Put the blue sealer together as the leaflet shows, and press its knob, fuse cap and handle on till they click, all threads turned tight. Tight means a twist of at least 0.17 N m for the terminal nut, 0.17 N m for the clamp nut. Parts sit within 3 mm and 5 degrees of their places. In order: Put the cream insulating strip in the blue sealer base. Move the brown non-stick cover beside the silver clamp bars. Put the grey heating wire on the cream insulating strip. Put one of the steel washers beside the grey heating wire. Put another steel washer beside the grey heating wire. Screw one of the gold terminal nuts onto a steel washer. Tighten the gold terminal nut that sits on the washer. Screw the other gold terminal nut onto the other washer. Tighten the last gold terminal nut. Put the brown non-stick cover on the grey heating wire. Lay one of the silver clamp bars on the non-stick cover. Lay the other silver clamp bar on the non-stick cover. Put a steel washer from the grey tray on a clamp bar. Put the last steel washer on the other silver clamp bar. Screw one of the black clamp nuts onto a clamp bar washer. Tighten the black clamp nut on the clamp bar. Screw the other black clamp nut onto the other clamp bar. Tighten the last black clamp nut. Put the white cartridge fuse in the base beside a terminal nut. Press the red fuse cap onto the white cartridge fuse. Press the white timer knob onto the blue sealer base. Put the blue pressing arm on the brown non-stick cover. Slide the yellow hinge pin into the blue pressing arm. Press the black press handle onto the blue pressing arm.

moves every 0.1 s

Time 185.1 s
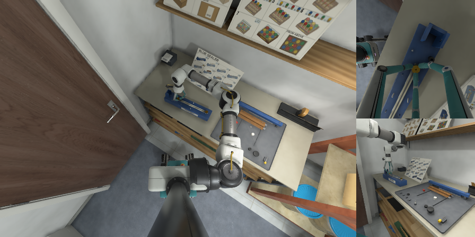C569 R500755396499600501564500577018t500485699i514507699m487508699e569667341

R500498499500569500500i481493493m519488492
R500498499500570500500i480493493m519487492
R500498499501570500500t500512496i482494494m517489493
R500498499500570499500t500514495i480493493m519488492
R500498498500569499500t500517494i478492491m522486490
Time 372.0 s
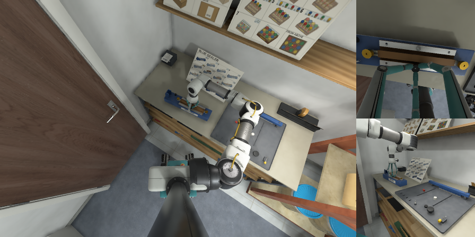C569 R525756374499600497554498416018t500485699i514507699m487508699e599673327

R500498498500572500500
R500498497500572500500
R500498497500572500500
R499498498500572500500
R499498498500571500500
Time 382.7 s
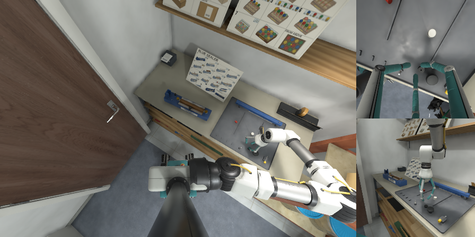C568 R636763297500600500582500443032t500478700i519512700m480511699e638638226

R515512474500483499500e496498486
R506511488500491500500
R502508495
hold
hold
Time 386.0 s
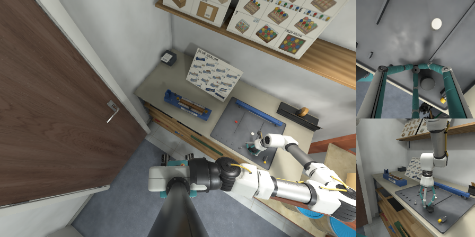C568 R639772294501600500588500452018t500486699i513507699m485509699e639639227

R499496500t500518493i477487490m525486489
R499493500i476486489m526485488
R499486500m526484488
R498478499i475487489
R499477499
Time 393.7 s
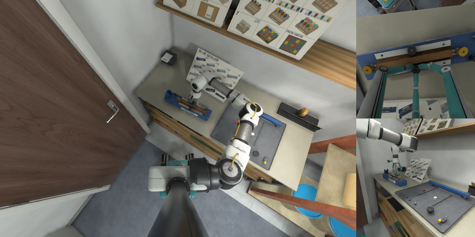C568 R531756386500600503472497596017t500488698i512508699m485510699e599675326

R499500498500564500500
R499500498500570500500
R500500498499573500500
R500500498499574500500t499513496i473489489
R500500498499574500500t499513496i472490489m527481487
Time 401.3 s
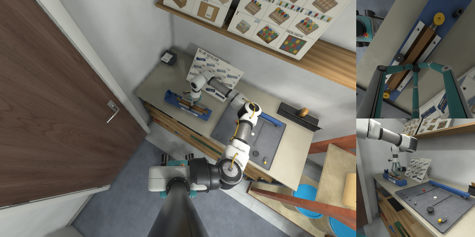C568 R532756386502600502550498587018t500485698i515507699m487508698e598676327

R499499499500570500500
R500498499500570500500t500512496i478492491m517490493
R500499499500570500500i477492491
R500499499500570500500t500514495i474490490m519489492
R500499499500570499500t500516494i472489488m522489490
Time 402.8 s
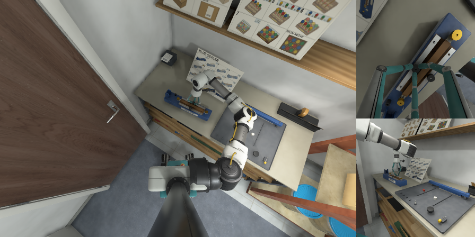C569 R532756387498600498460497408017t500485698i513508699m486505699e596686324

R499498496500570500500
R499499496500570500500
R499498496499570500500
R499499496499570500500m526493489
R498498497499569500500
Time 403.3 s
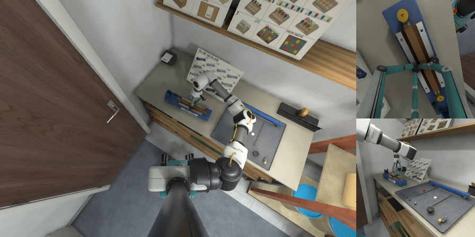C569 R532756387497600501400497499017t500486698i513508699m485506699e596690322

R498498497500563500500
R497498497500554500500t500511496i481489492m520493492
R498498497500536500500t500504499i493496498m507497498
R498498498500519500500t500499500i500501500m499500500
R498498498t500499500i501501500m499500500
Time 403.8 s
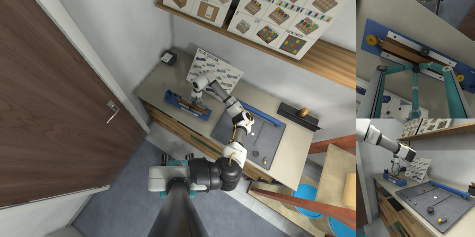C569 R532756386498600502418497556021t500484698i515509699m484508699e595693321

Rt500498500i501501500m499500500
Rt500498500i502501500m499501500
R499499499500500500500t500498500i502501500m499501500
hold
Rt500500499i503501500
R499499499500491500500t500501500i503502500
R499499499500476500500
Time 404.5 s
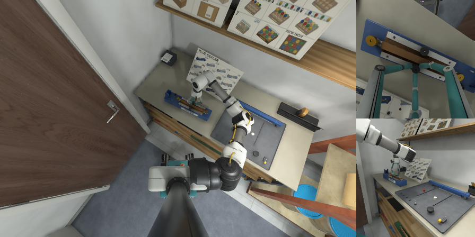C568 R532756386498600502418497557025t500482697i516510698m482509699e595693322

R499499499500458500500
R499499500500444500500
R499499500500436500500
R499498500500432500500i500499501
R499498500501431500500
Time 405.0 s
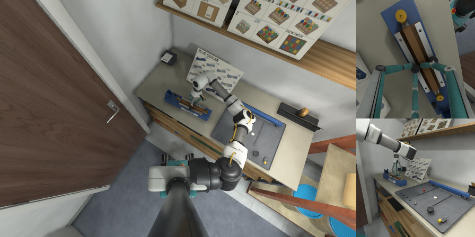C568 R532756387497600500402497480027t500482698i518512699m482509699e596690323

R499498500501431500500
R499499500501431500500i500499500
R498499499500430500500
R498499499500430500500
R498499499500430500500t500501499
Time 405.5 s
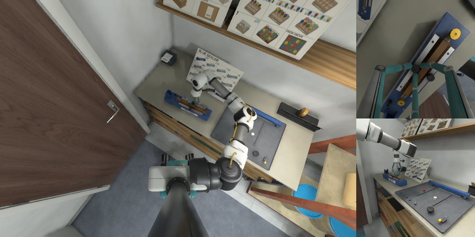C568 R532756387498600497468497405026t500482698i517511699m482509699e595685325

R498498499500430500500
R499498499500430500500
R498498498501430500500
R499499498501431500500
R499499498500431500500
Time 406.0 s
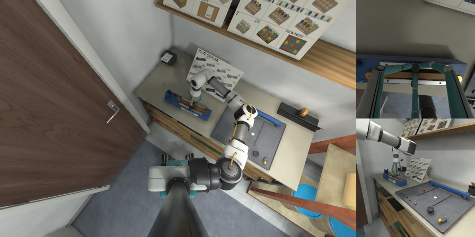C569 R531756387501600497565497424026t500482697i517511699m482509699e595681327

R499499499500431500500t500502500
R499499499500430500500
R500499499500430500500
R500498498500430500500
R499498498500431500500
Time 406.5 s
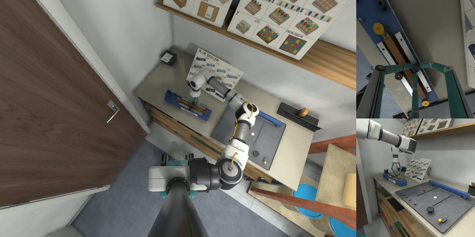C568 R532756387503600500598497518026t500482698i517511699m482509699e596678328

R499499498500431500500
R499499499500431500500
R500499499500430500500t500499500
R500499499500430500500
R500498499500434500500
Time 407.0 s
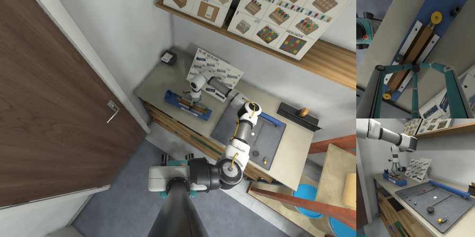C568 R532756387502600502535497594026t500483698i517511699m482509699e598675327

R499498499500441500500t500498501i501500500m499501500
R499498499500455500500t500500502i497498501m504500501
R499499499500473500500
Rt500503501i496497500m504499500
Rt500503499i496497498m504497498
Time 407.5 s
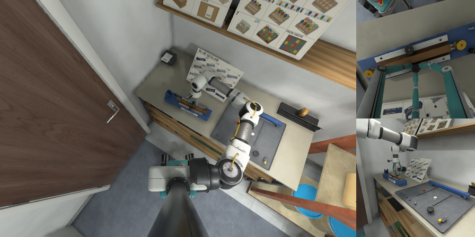C568 R532756387500600503475497597022t500483700i515509700m485509700e599674327

Rt500508497i488493495m512493495
R499499499500500500500t500512496i484491494m516491494
Rt500513496i482489493m518491493
Rm518491493
R499498498500503500500t500513495i481489492m519491493
R499498498500516500500i480489492
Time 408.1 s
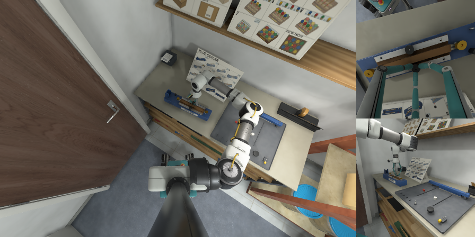C569 R532756387500600503477497597018t500485698i514508699m487508699e599674327

R498498499500532500500t500513495m520490492
R498498499500549500500i479488491m520489492
R498498499500561500500t500513496i478487491
R498498499500567500500t500514495m521489491
R498498499500569500500i477487490
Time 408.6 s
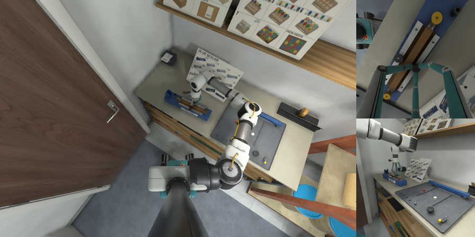C569 R532756387502600502553498585018t500485698i514508699m487508699e597675327

R499498499500569499500t500516494i475487489m523488490
R499498499500570499500t500517494i473486488m524487489
R499498499500570499500
R500498500500570500500i474486489
R500498499500569500500m524487490
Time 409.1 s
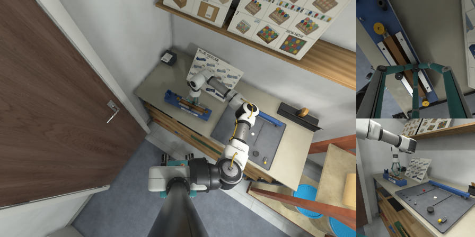C569 R532756386503600499600497498017t500485698i514508699m487507698e595678328

R500498499500569500500i473486488
R500498499500570499500
R500498499500570499500
R500498499500570499500e500513495
R500498498500569500500
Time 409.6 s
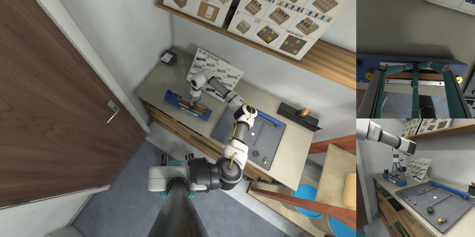C569 R532756386501600497558497418017t500485698i514507699m487507699e595682327

R501498498500570500500
R501498498500570500500
R500498498500570499500
R500498497500569499500
R500498497500569500500i474487489m525489490
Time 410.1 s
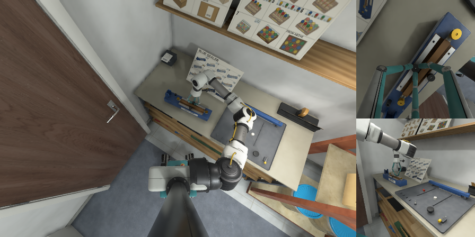C569 R532756387498600498450497413017t500485698i514507699m487506699e596686324

R500498497500569500500
R499498497500570500500
R499499497500570500500
R498498497500570500500
R498498497500568500500
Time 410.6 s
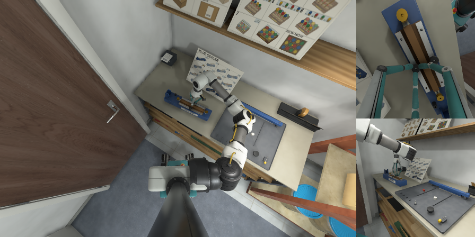C569 R532756387497600501400497499018t500485698i513508699m486507699e596691322

R498498497499562500500i474486488m526489489
R498498498500553500500t500513496i480489492m520492492
R498498498500536500500t500504499i493496498m507497498
R498498498500519500500t500499500i500501500m499500500
Rt500499500i501501500m499500500
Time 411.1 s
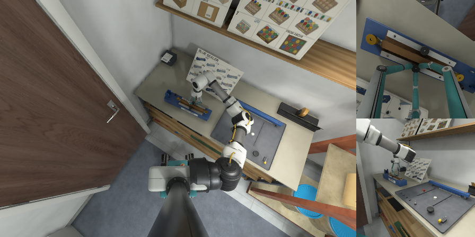C569 R532756387498600502417497556021t500483699i515509700m485508700e595694321

Rt500498500i501501500m499500500
Rt500498500i502501500m499501500
Rt500497500i503501500m498501500
hold
Rt500500499i503502500
R499499499500491500500t500501500
R499499499500474500500t500501500
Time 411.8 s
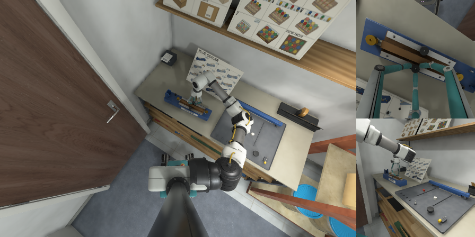C568 R531756387498600502416497555026t500481698i516510699m482509700e595694322

R499499499500455500500i503501500
R500499499500440499500
R500499499500432500500
R500499500501428500500i500500501
R499499500500426500500
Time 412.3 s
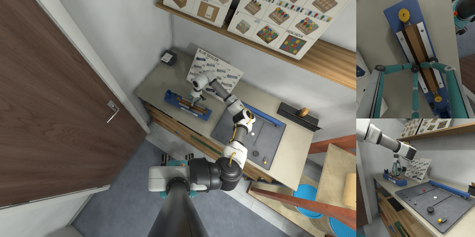C568 R532756387497600500403497474028t500481698i519512699m482509700e596690323

R499499499500426500500m499501500
R499499499500426500500i501499500
R499499499500426500500i501499500
R499499499501426500500
R498498499501425500500
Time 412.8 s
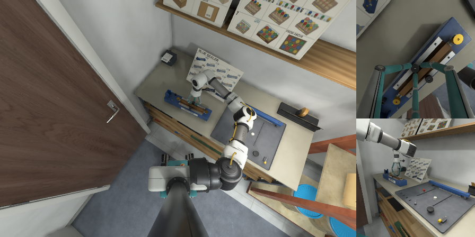C568 R532756387499600497480497402028t500481698i519511699m481509699e595685325

R498498499500425500500
R499499499500426500500
R499499499500426500500m499501500
R499499499500426500500
R499499498500426500500
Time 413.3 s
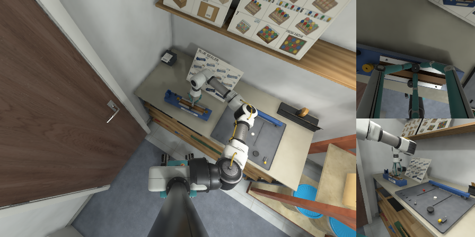C568 R532756387502600497579497438028t500481698i519511699m481510699e595681327

R499499499500426500500
R499499498500426500500t500499500
R499499499500426500500
R499498499500425500500t500498500m500501500
R499498498500425500500t500498501
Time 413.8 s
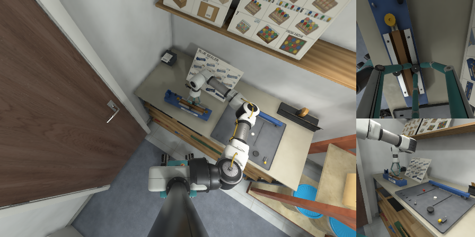C568 R532756387503600500590497543029t500480698i519511699m481510699e596677328

R499498498500426500500
R500499499500426500500
R500499499500430500500
R500500499500437500500
R499500498500452500500t500504500i496498500m504498500
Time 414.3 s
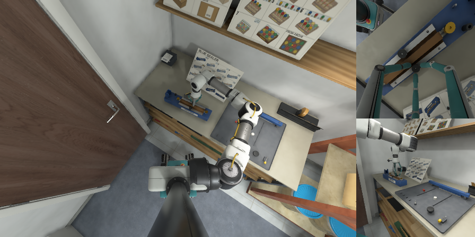C568 R532756387501600503507497600030t500479699i519511699m481511699e598675327

R499499499500471500500
Rt500504500i496498500m504498500
Rt500504500i497498500m504498500
Rt500504499i494496498m507496498
R499499499t500510496i486492494m514492494
Rt500513495i482490492m518490492
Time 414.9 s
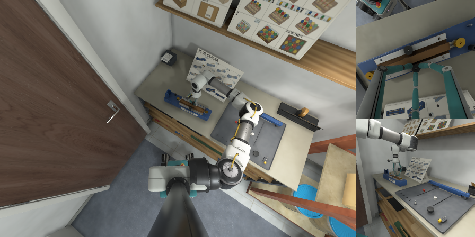C568 R532756387500600503481497598019t500485698i514508699m486508699e599674327

hold
R499498499500503500500i481490493m518491493
R499498499500517500500t500513496
R499499499500535500500
R498499499500553500500i481490492
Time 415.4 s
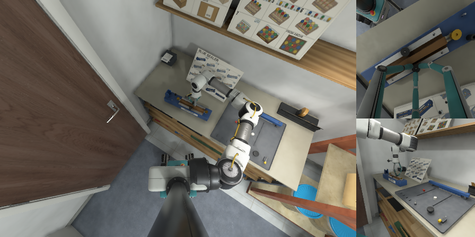C568 R532756387501600503506497600018t500485698i514508699m487508699e598674327

R498499499500565500500
R498499499500571500500
R499499499500573500500
R499499500500574499500t500514495i478488491m520489492
R500498499500574499500t500516494i475487489m523487490
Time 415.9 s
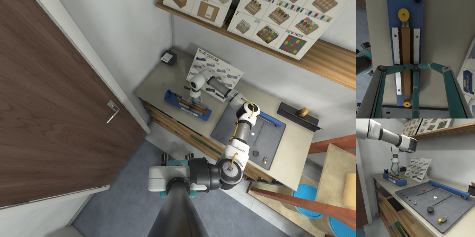C568 R532756387503600500590497544018t500485698i514507699m487508698e596677328

R500499499500575499500t500517494
R500499499500575500500
R500499499500575500500m522489490
R500498499500574500500
R500499499500574500500
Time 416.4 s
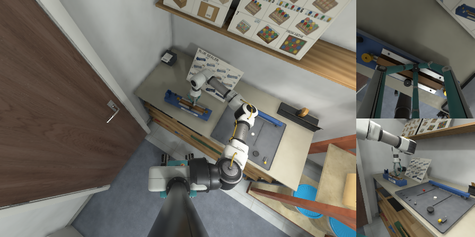C569 R532756387501600497579497439018t500485698i514507699m487507698e595680327

R500499498500574500500
R501499498500575499500
R500499498500575499500
R500499498500574500500
R500499497500574500500
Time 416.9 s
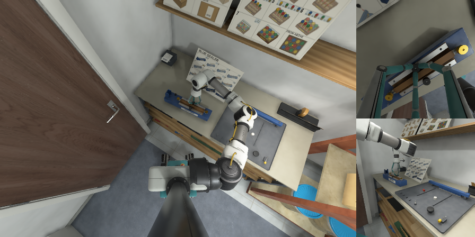C569 R532756387498600498481497402018t500485698i514507699m487507698e596684325

R500499497500574500500
R500499497499574500500e500514494
R499498497499574500500
R499499497500575500500
R498499497500575500500m524490490
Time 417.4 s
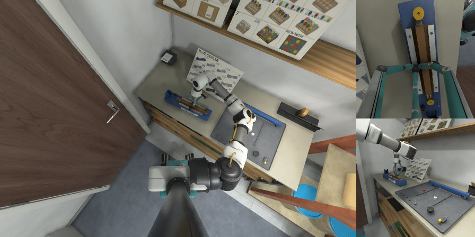C569 R532756387497600500404497474018t500485698i513508698m486507698e596689323

R498498497500573500500
R498498497500567500500
R498498497500557500500t500513495i481490492m518492493
R498498498500538500500t500504499i494496498m506497498
R498498498500520500500t500499500i501500500m499500500
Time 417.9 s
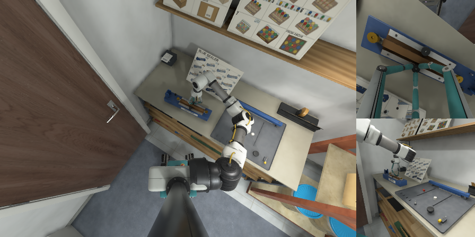C569 R532756387498600502416497554019t500485698i514508699m485508699e595693322

Rt500498500i501500500m499500500
Rt500498500i501501500m499500500
Rt500498500i502501500m499500500
Rm499501500
R499499499
Ri501501500
R499499499500491500500i502501500
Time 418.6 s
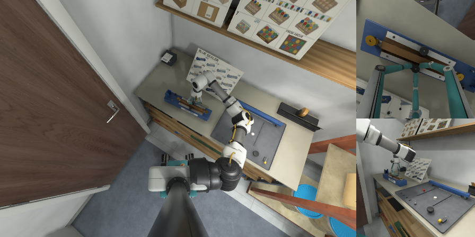C568 R532756387498600502418497557025t500481698i516509698m483510699e595694322

R499499499500476500500
R499499500500458500500
R500499500500443500500
R500499499500435500500
R500498499500431500500
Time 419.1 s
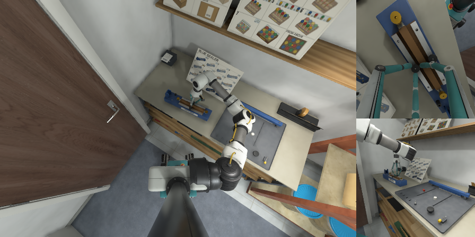C568 R532756387497600500401497489026t500481698i517510698m483510699e596691323

R499498499500430500500
R499498500500429500500
R499498500501429500500m499500500
R498499499501429500500t500498501i501501501m499501500
R498499499501429500500
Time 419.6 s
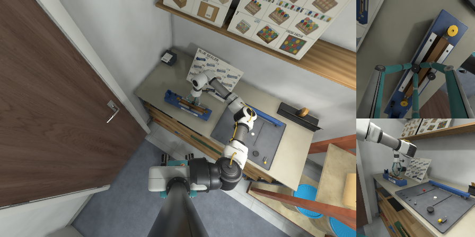C568 R532756387498600498451497413027t500481699i518510699m482510699e596686325

R498499499500429500500m499501500
R499498499500429500500t500499500
R499499499500430500500t500499500
R499499499500430500500t500499500i501500500
R499499499500429500500t500499500
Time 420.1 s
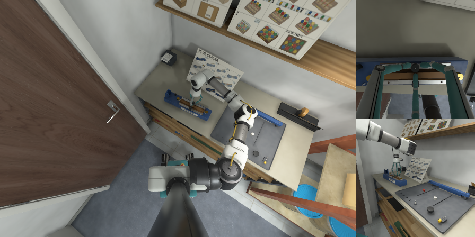C568 R532756387501600497560497420031t500478699i519511699m481511699e595682327

R499498499500429500500
R499498499500429500500m499501501
R499499498500430500500
R499499498500429500500
R499499499500429500500
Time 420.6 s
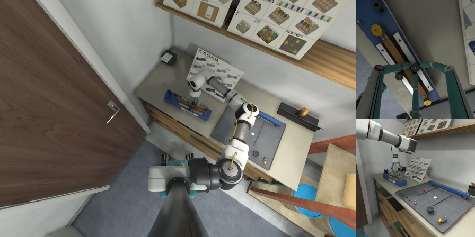C568 R532756387503600499599497514032t500478699i520511699m480511700e595678328

R499498499500429500500
R499499498500429500500
R499499498500430500500
R500499499500433500500t500499501
R500499499500440500500
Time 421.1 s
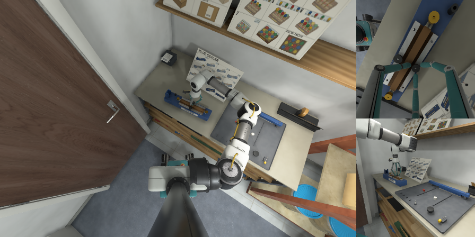C568 R532756387502600502539497592032t500478699i520511699m480511700e597675328

R500500499500454500500t500504500i496498500m505497499
R499500498500473500500t500505500m505497500
R499500499500488500500t500505500i496498500m505497500
Rt500504500i496498500m504498500
Rt500504499i494497498m506497498
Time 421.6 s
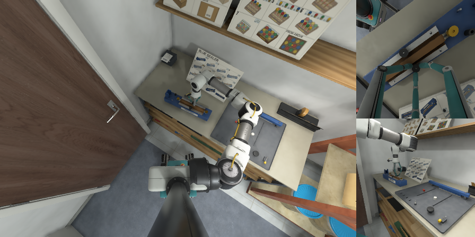C568 R532756387501600502507497600021t500484699i516509700m485509700e598674327

Rt500510496i485492494m514492494
Rt500517493i476487489m523487489
R499499499t500515494i479489491m521488491
R499498499500503500500t500511496i483492494m516491493
R499499499500516500500i482491494m518490493
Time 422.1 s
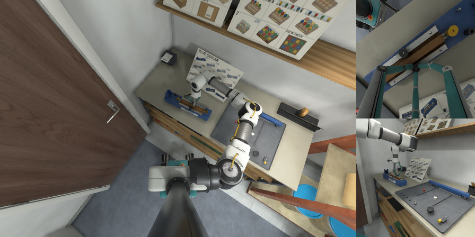C568 R532756387501600503508497600017t500486698i514507698m487508699e598675327

R499499499500532500500t500513495i480490492m520488491
R499500499500549500500t500509497i484493494m515490494
R499500499500560500500t500503499i491498497m507494497
R499502499500566500500t500501501i494498499m505496499
R499502499500568500500t500502500i492497498m507496498
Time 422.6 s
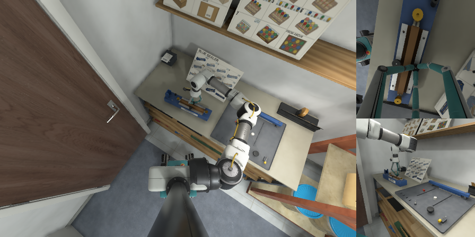C568 R532755387502600502569497572011t500489697i512505698m489507698e597676328

R499502498500568499500t500504499i491496497m508495497
R499502499499568499500t500505499i489496496m510494496
R499502499499569500500i488495496m511493496
R500502498500569500500t500507498i486494495m512492495
R500502498500569500500t500508497i485493494m514491494
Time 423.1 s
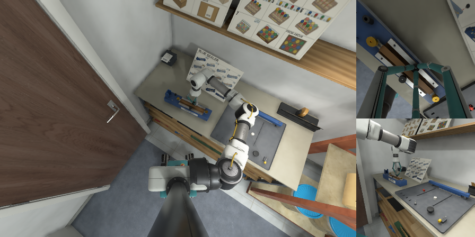C568 R532755387502600499595498470012t500489697i512505698m490507698e595679328

R500502498500569500500t500509497i483493494m515490494
R500502498499569500500t500510497i482492493m516489493
R500502498499569500500t500511496i481491492m518489492
R499502498499568499500t500512495i479491491m519488491
R499502498499568499500t500514495i478490491m520487491
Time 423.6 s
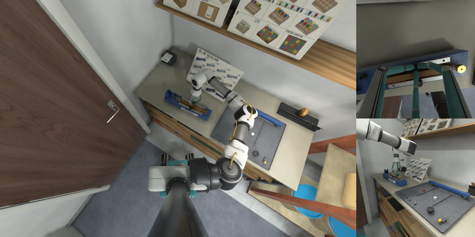C568 R532755387500600497534498406012t500489697i513504698m490507698e595682327

R499502498500569500500i477490490m521487490
R500502498500569500500
R500502498500569500500
R500502498499569500500
R499502498499569500500
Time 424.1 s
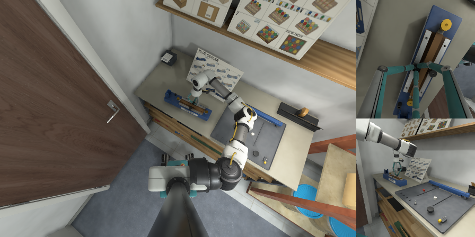C568 R532755387497600499431497428012t500489697i513504698m490507698e596686325

R499502498500567500500e499515494
R499502497500562500500
R499502497500555500500
R499502498499550500500
R499502498499547500500
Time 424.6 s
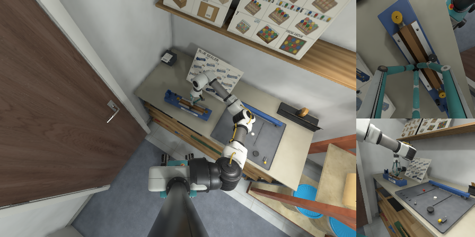C568 R532755387497600501400497498012t500489697i513504698m490508698e596690323

R499502498500543500500
R499502497500539500500
R499502497500532500500
R499502498500526500500
R499502498500516500500
